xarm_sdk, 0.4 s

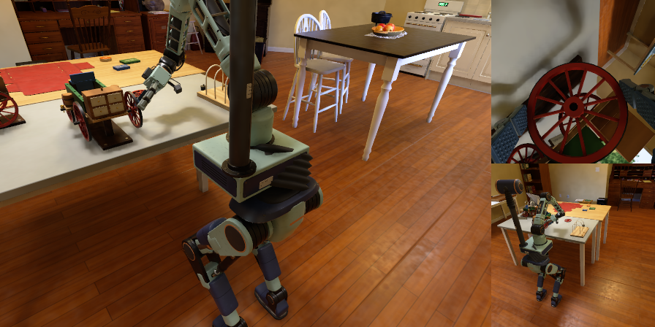R 431 193 897, -31 79 -53, -86 -1 50, 126. Base. Camera -563 545 1320, 63 -56 -54, -65 -76 3
arm.set_servo_cartesian([430.8, 193.1, 897.2, 136.7, 43.0, -122.4])
arm.set_gripper_position(776)
base.move(0.0, 0.0, 0.0)

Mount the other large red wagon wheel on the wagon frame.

arm.set_servo_cartesian([430.8, 214.4, 897.3, 136.7, 43.0, -122.4])
arm.set_gripper_position(720)
